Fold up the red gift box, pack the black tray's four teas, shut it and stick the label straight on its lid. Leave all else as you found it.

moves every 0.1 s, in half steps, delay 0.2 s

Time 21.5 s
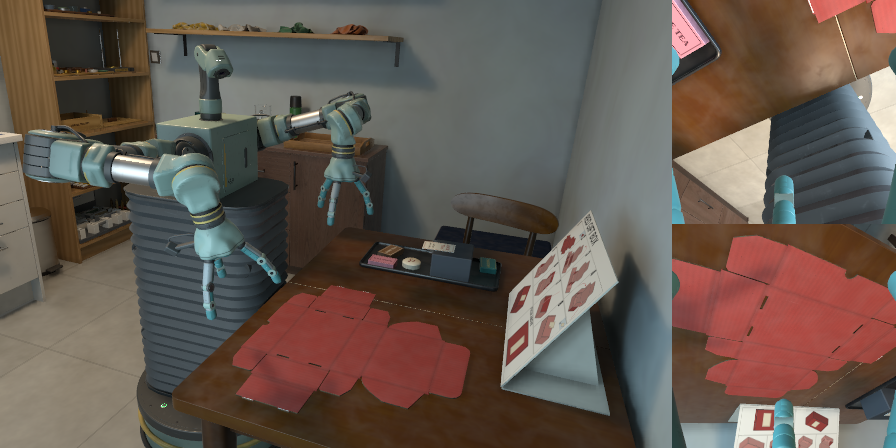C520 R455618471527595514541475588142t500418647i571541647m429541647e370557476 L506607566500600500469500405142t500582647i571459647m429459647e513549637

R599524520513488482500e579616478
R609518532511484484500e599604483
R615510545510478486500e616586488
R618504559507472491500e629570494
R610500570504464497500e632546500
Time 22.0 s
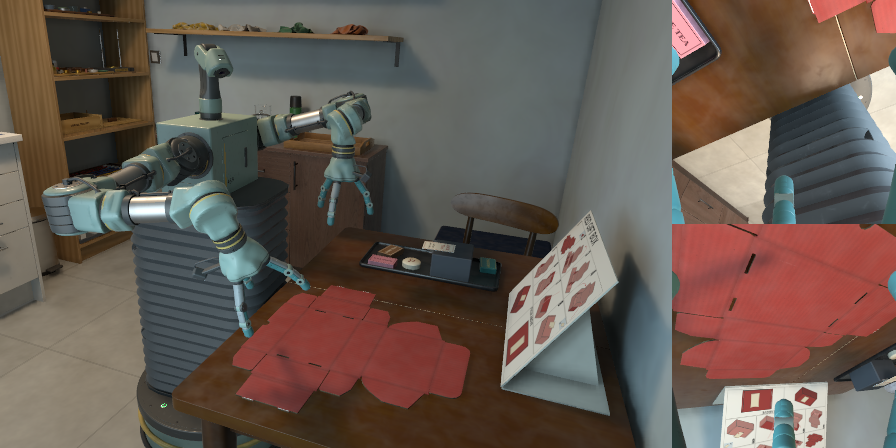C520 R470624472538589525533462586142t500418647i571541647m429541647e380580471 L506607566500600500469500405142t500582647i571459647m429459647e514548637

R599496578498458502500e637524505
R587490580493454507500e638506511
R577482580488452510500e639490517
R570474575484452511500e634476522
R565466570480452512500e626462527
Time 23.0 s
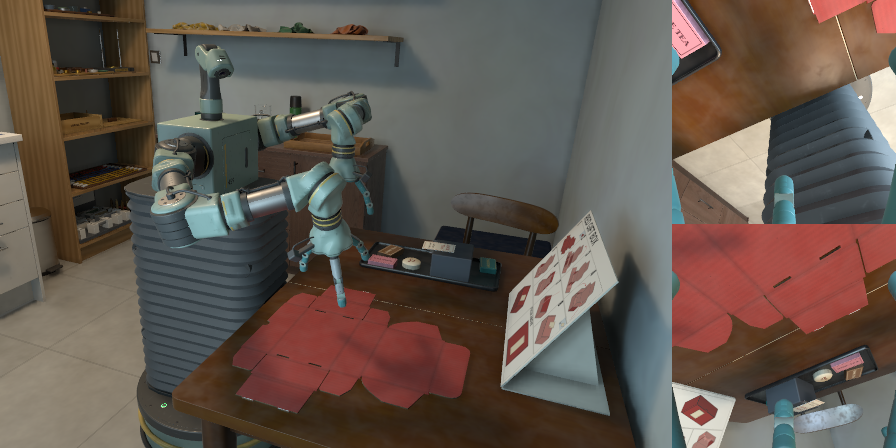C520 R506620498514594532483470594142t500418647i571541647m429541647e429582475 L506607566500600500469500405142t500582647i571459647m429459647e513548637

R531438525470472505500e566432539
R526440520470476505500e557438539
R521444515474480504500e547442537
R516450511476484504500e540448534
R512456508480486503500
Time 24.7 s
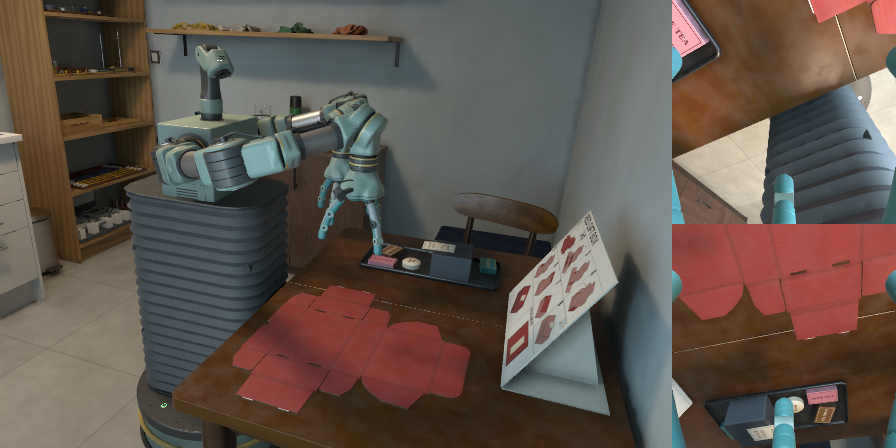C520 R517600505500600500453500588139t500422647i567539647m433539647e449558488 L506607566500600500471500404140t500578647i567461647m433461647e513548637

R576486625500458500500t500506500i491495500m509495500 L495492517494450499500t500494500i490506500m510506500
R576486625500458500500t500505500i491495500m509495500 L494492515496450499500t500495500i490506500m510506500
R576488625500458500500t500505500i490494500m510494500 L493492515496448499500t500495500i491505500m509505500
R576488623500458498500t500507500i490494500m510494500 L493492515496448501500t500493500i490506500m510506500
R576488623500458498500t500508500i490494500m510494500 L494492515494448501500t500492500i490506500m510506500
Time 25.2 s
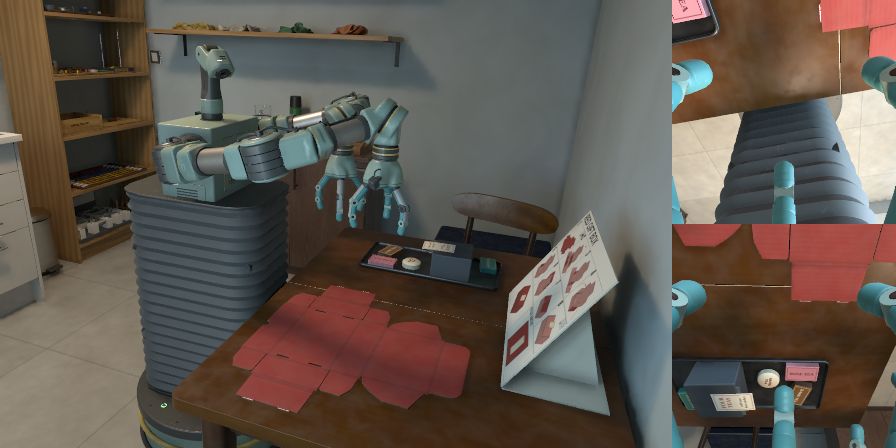C520 R531598526500600500432500574108t500435647i553530647m447530647e464557502 L506606569500600497502497400107t500565647i552470647m448470647e515549640

R576488625500458498500t500508500i490494500m510494500 L494492515494450501500t500492500i490506500m510506500
R571488618500462498500t500508500i490495496m510495496 L494492513494454501500t500492499i490506495m510506495
R562488603500466498500t500508500i496498500m504498500 L494492513496458501500t500492500i490506491m510506491
R554490588500470498500t500509500i496498497m504498497 L494492511498464500500t500491500i489506488m511506488
R541492572500476498500t500510497 L493492509498466500500t500489497i494504492m506503492
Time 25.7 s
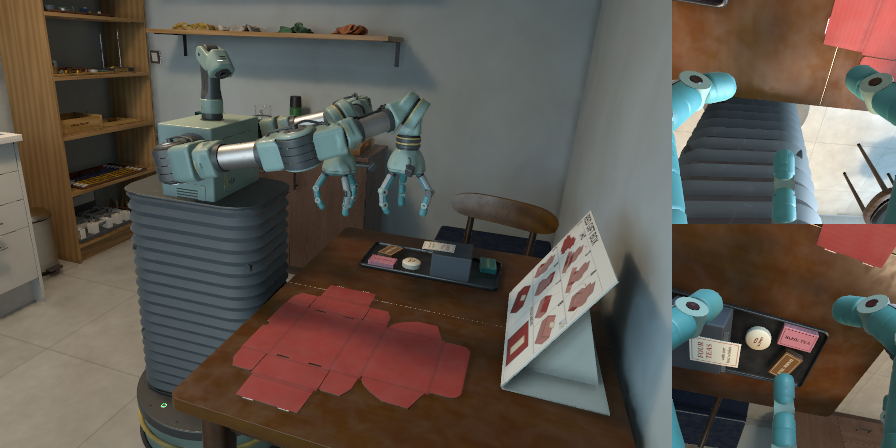C520 R546596549500600500415500552077t500447647i537522645m463522645e480557527 L505605571501600494535494407077t500553647i537479645m463479645e516551643

R525494549500484500500t500503500i493496497m507496497 L493492509496462501500t500488492i496502494m504502494
Rt500501500i500500499m500500499 L494492511496456501500t500488489i498501497m502501497
Rt500504500i498499500m502499500 L494492513496452501500t500489491i499500499m501501499e508518511
Rt500513497i491494497m510494497 L494492513496450499500t500490498i492504496m508505496e508518511
R492500499500500498500t500503499i500500499m500500499 L494492511496448499500t500501501i499500499m501501499e506514511
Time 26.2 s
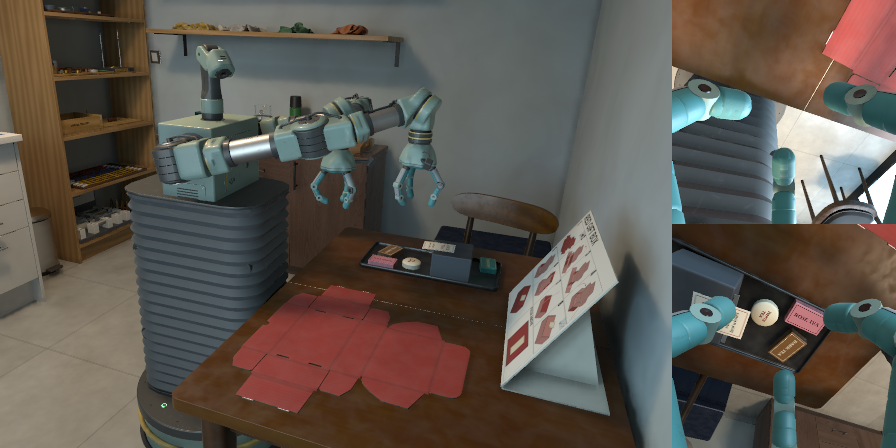C520 R554595561500600501408500540066t500455646i533520643m466520643e486555552 L504604573503600492558492419051t500536638i528484633m472484633e517551646

R492500499t500498499i503502500m497502500 L492494512496448499500t500501498
Rt500495499 L492492512496448501500t500499497i497502498m503501498
L492492514496450501500t500502499i502499501m498499501
Rt500500499 L494492513496450501500t500499498
L494492513494450501500
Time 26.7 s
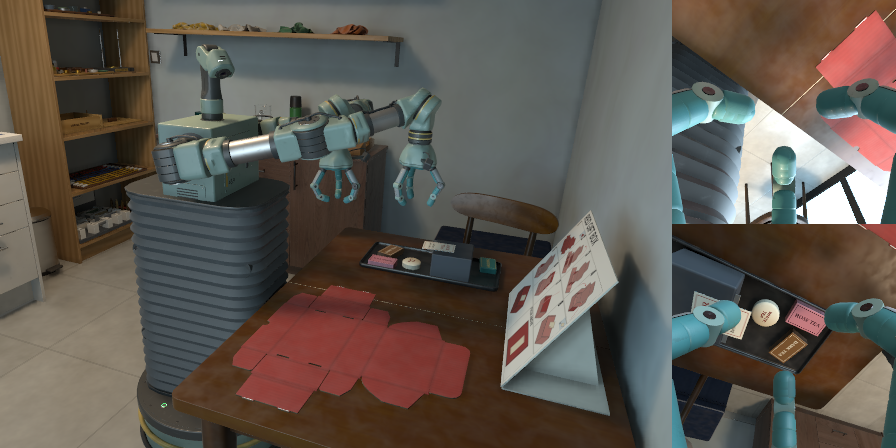C520 R554596561500600500408500540063t500459644i534520643m466520643e486555552 L504603575506599491580490442044t500532635i525485632m475486632e518553648

L494490513494448501500
L492490514494448501500
L492492514496448501500
L492492512496450499500
L494492511496450501500
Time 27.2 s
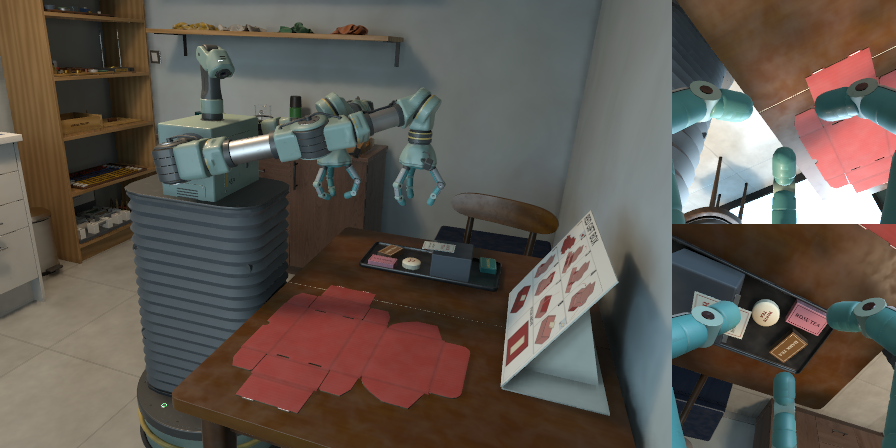C520 R554596561500600500408500540065t500459643i535520643m465520643e486555552 L503602578509599490597489476046t500531633i527484633m473485633e518554650

L492492512496450501500
L494492513496448501500
L492492514496448501500
L492492514496448501500
L492492512496450501500
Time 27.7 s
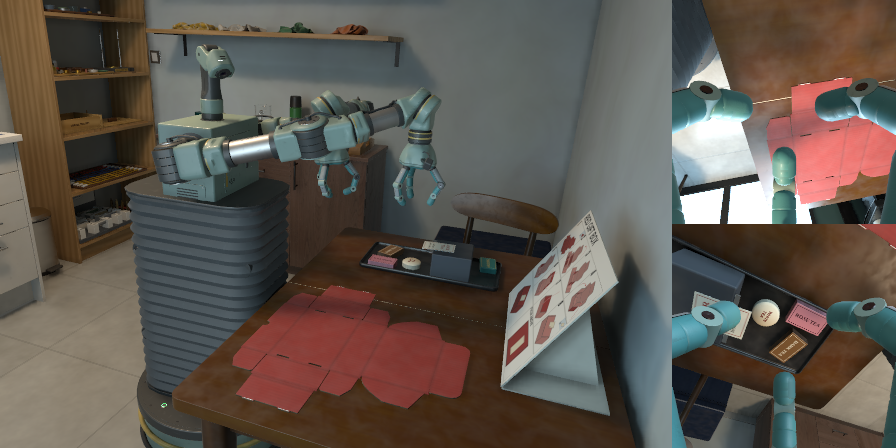C520 R554596561500600500408500540065t500459643i535520643m465520643e486555552 L502601580511599490599489507046t500531633i527484633m473485633e519555650

L494492511496450499500
L494492511496450499500
L494492511496450499500
L492492512496454501500
L493494507496468501500
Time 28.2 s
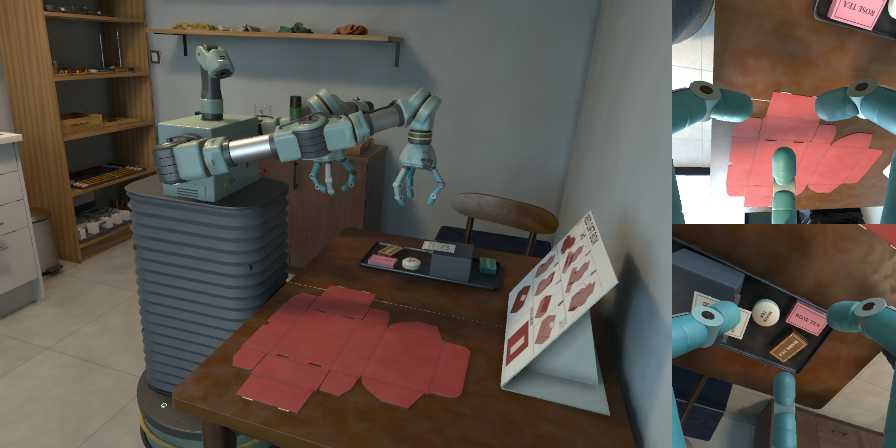C520 R554596561500600500408500540065t500459643i535520643m465520643e486555552 L501599583515599492589490544046t500531633i527484633m473485633e519555650

L497496505498482500500
hold
hold
hold
hold
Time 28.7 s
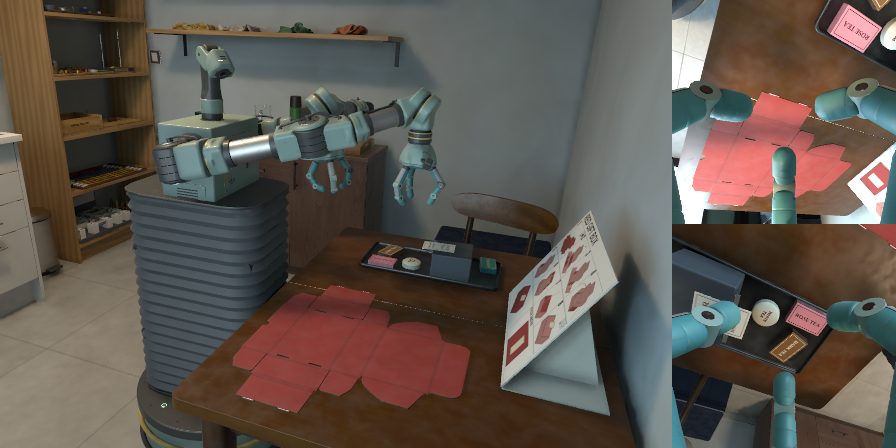C520 R554596561500600500408500540065t500459643i535520643m465520643e486555552 L501599584516598493580491559046t500531633i527484633m473485633e519555650

hold
L496496501
L496494501
L494494501
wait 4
B500496500
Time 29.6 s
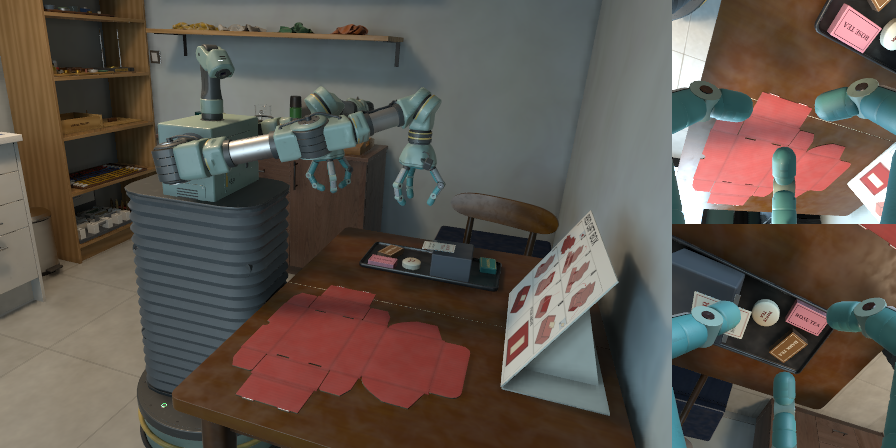C520 R554596561500600500408500540065t500459643i535520643m465520643e486555552 L500598584516598493580491559046t500531633i527484633m473485633e519555650

B499488501
B498477502
B497466503
B496455503
B495446504
L497498496 B495439505
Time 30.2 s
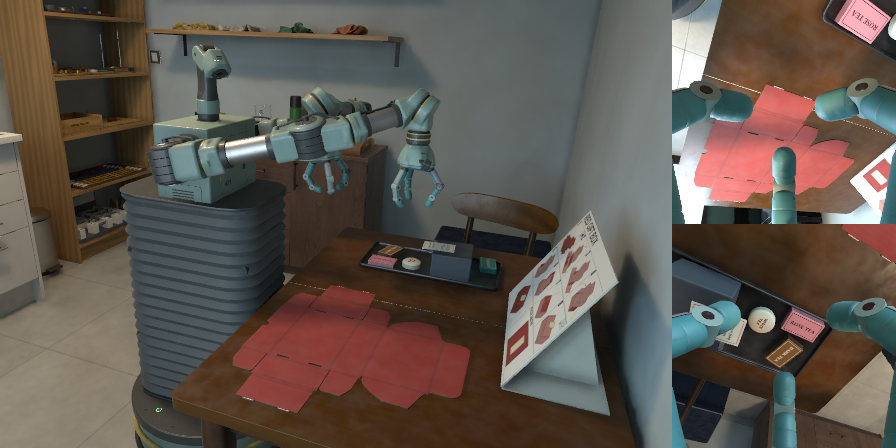C520 R552595555500600500408500540065t500459643i535520643m465520643e483555544 L498598578516598493580492560046t500531633i527484633m473485633e515555643

B495435506
B495431506
B494429506
B494429505
B494432505
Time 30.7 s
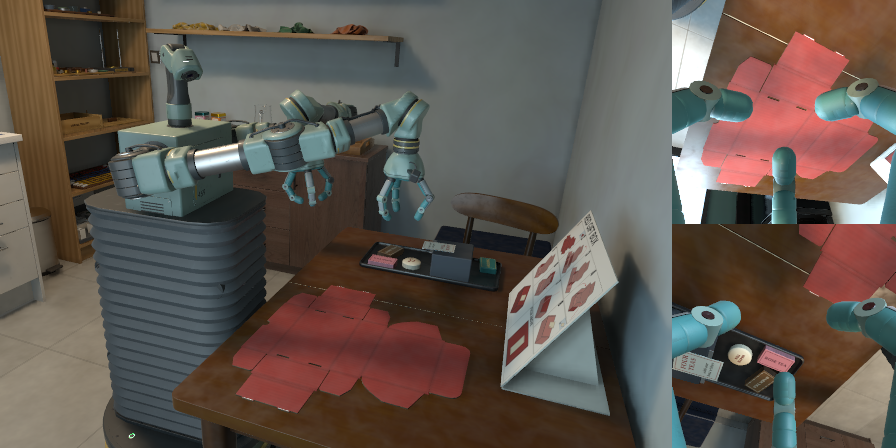C520 R542596531500600500408500538065t500459643i535520643m465520643e473555517 L487598553516598493579491561046t500531633i527484633m473485633e503555616

B495436505
B495442505
B496449504
B497458503
B498468502
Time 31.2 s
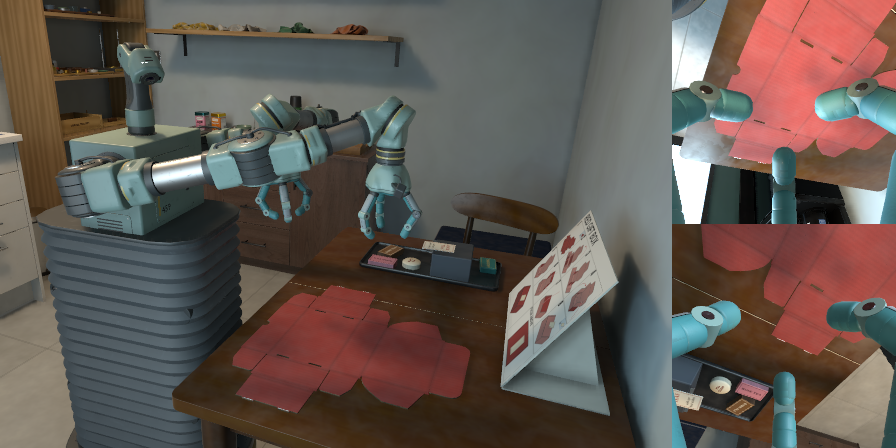C520 R529595498501600501407500536065t500459643i535520643m465520643e461555487 L474598519516598494577491563046t500531633i527484633m473485633e490555587

B498480502
B499491501
hold
hold
hold
